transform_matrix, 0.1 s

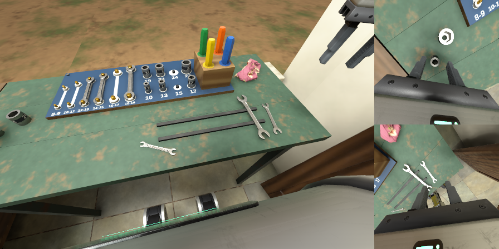R 330 -408 215, 0 0 -100, -51 -86 0, 43. L 462 522 68, 15 -15 -98, -70 -72 0, 51. Base. Head -12 55. Camera 110 -15 386, 56 -12 -82, -21 -98 0
right matrix: 0.862 -0.507 0.004 0.330 -0.507 -0.862 0.003 -0.408 0.002 -0.004 -1.000 0.215; gripper: 0.043
left matrix: 0.700 -0.699 0.148 0.462 -0.683 -0.715 -0.150 0.522 0.211 0.004 -0.977 0.068; gripper: 0.051
base: 0.000 0.000 0.000
head: -0.209 0.961

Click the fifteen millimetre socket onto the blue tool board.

right matrix: 0.862 -0.507 0.003 0.330 -0.507 -0.862 0.002 -0.408 0.002 -0.004 -1.000 0.215
left matrix: 0.691 -0.708 0.143 0.460 -0.693 -0.706 -0.146 0.525 0.205 0.002 -0.979 0.069
